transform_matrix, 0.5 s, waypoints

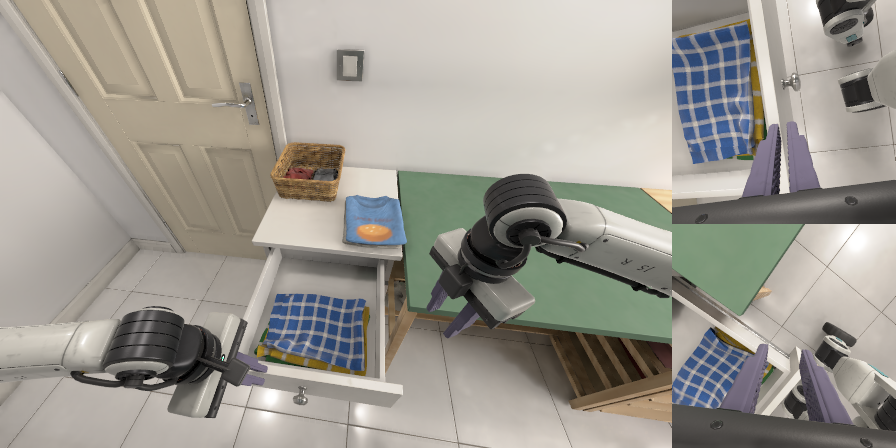R 344 -192 910, 0 0 -100, -93 -36 0, 39. L 280 151 801, 11 -24 -96, -98 13 -14, 9. Base. Head 0 45. Camera 151 0 1341, 71 0 -71, 0 -100 0
right matrix: 0.357 -0.934 0.003 0.344 -0.934 -0.357 0.004 -0.192 -0.002 -0.004 -1.000 0.910; gripper: 0.039
left matrix: -0.163 -0.981 0.106 0.280 -0.961 0.133 -0.242 0.151 0.223 -0.141 -0.965 0.801; gripper: 0.009
base: 0.000 0.000 0.000
head: 0.001 0.787

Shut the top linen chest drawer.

right matrix: 0.567 -0.824 0.000 0.329 -0.824 -0.567 0.000 -0.252 0.000 0.000 -1.000 0.935; gripper: 0.043
left matrix: -0.193 -0.966 0.173 0.260 -0.932 0.126 -0.339 0.141 0.306 -0.226 -0.925 0.766; gripper: 0.000
head: 0.001 0.786
